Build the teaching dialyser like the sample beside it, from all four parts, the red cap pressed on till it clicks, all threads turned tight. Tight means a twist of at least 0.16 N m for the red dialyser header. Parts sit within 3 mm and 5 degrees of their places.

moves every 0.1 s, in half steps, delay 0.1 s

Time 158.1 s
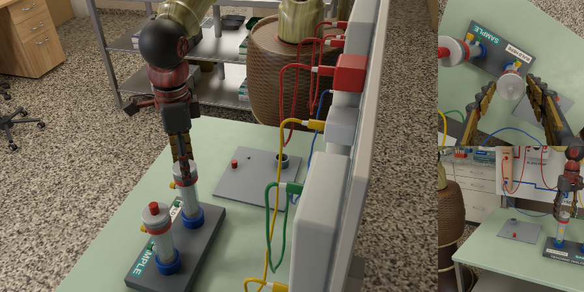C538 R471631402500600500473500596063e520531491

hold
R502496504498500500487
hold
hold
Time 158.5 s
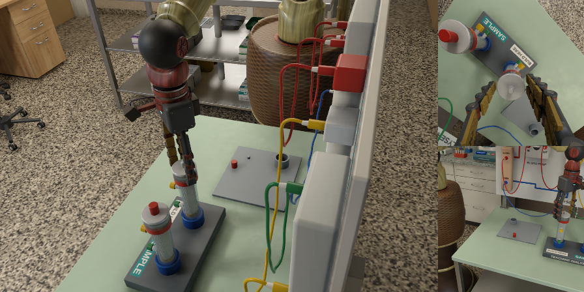C538 R471631402500600500461500592063e520531491

hold
hold
hold
hold
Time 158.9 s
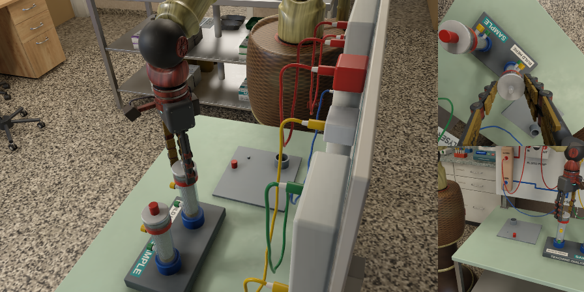C538 R471631402500600500461501592053e520530491

hold
R502496504500546500496
R502496504500592500500
R502496504500618500500
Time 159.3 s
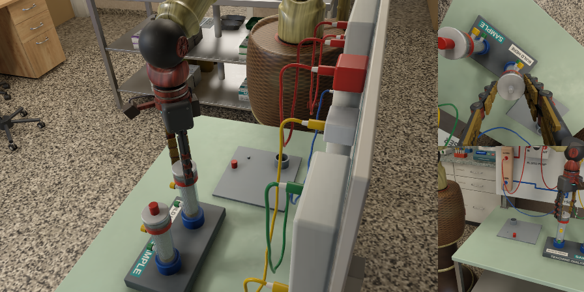C538 R471631402500600499480501598052e520530491

R500496504500618498500
R500496504500618498500
R501496506500618498500
R503496506500618500500
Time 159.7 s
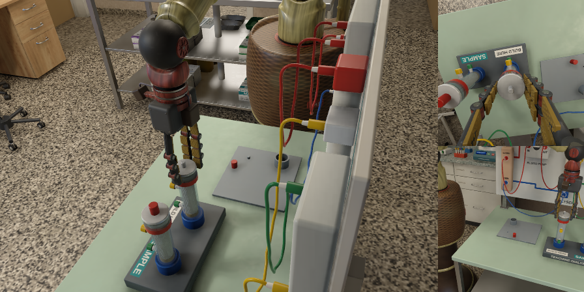C538 R471631402500600500558500581052e520531491

R503496506500618500500
R503496506500618498500
R503496506498618498500
R503496506498618500500
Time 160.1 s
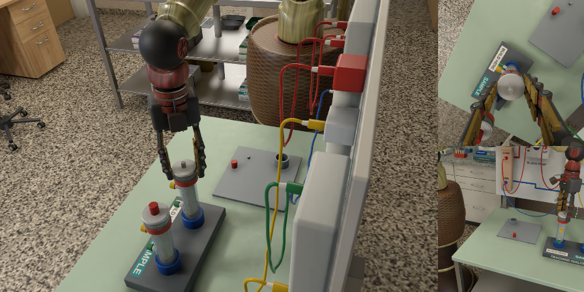C538 R471631401500600500599500512052e520531491

R503496506500618498500
R505496506500620498500
R505496506500620498500
R505496506498618498500
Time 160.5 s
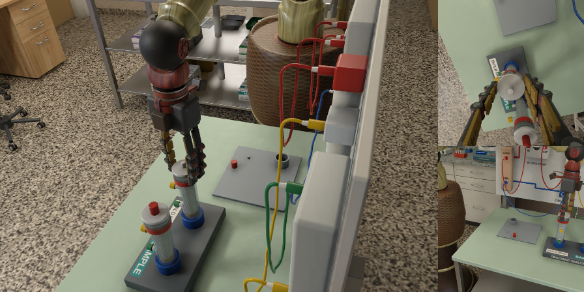C538 R471631402499600500582501443052e520531491

R505496506498618498500
R505496506498618498500
R505496506498618498500
R504496504496618498500
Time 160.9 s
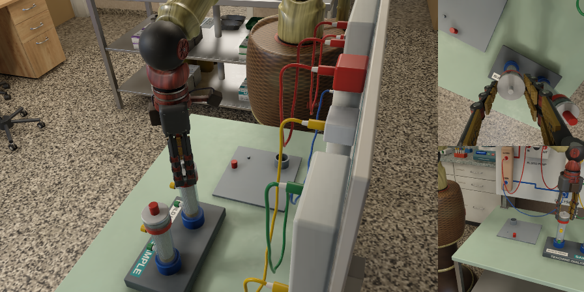C538 R471631402499600501504501400052e520531490

R504496504496618498500
R504496504496618500500
R504496504498618500500
R504496504498618500500
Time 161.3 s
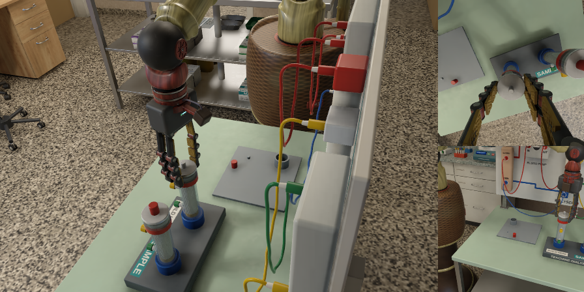C538 R471632402500600501429501429052e519531490

R504496502498618500500
R504496502498618500500
R504496502498612502510
R502496502498574502500
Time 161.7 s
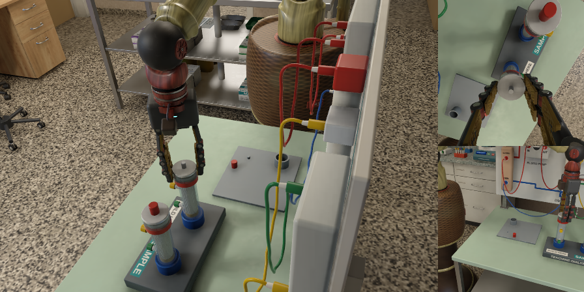C538 R471632402501600501400501504052e519531490

hold
hold
hold
R502496504500500500500
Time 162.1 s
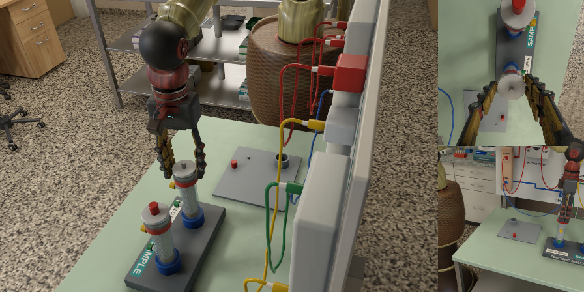C538 R471632402500600500403500526060e520531490

R502496504500492500500
R502496504500454500500
R502494504500412500500
R502496504500390500500
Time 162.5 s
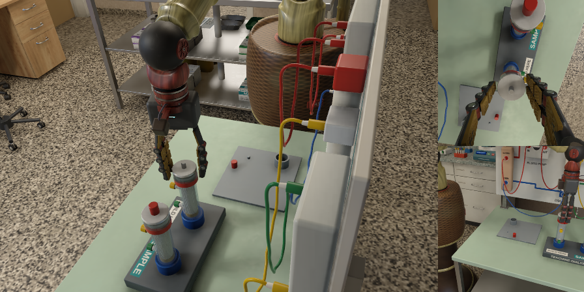C538 R471632402500600500400500506062e520531490

R502496502500384502500
R502496502500382502500
R502494504500382500500
R500494504500384500500
